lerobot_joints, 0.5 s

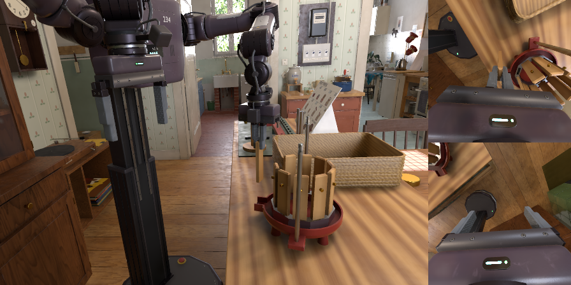R joints -17 122 15 122 -69 23 135, 392 -350 337, 0 0 -100, 0 -100 0, 110. L joints 94 16 -110 93 -71 3 76, 458 30 188, 0 0 -100, 100 -2 0, 9. Torso joints 918. Base. Camera 768 -662 447, -54 78 -31, 84 55 -6
{"right_j1.pos": -17.0, "right_j2.pos": 122.4, "right_j3.pos": 15.4, "right_j4.pos": 121.8, "right_j5.pos": -69.1, "right_j6.pos": 23.5, "right_j7.pos": 135.5, "right_grip.pos": 100, "left_j1.pos": 94.1, "left_j2.pos": 15.5, "left_j3.pos": -109.5, "left_j4.pos": 92.7, "left_j5.pos": -71.4, "left_j6.pos": 2.8, "left_j7.pos": 76.1, "left_grip.pos": 8, "t1.pos": 918.1, "forward.pos": 0.0, "left.pos": 0.0, "turn_left.pos": 0.0}

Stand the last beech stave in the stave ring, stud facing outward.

{"right_j1.pos": -16.9, "right_j2.pos": 122.5, "right_j3.pos": 15.4, "right_j4.pos": 121.6, "right_j5.pos": -69.2, "right_j6.pos": 23.6, "right_j7.pos": 135.3, "right_grip.pos": 100, "left_j1.pos": 101.3, "left_j2.pos": 4.4, "left_j3.pos": -114.6, "left_j4.pos": 79.1, "left_j5.pos": -68.6, "left_j6.pos": 15.1, "left_j7.pos": 71.1, "left_grip.pos": 0, "t1.pos": 917.4, "forward.pos": -0.1, "left.pos": 0.3, "turn_left.pos": 0.0}
